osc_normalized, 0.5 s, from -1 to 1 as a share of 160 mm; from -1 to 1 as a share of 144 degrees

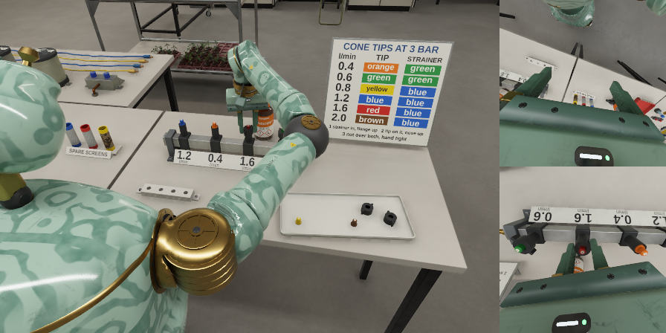R 590 -277 127, 0 1 -100, -12 99 1, 28. L 291 166 372, 1 0 -100, 0 100 0, 110. Base. Camera -195 -344 674, 75 6 -66, 5 -100 -4

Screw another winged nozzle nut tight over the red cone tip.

[0.003, -0.002, 0.000, 0.002, -0.001, 0.088, 0.03, 0.000, 0.000, 0.000, 0.000, 0.000, 0.000, -1.00, 0.000, 0.000, 0.000]
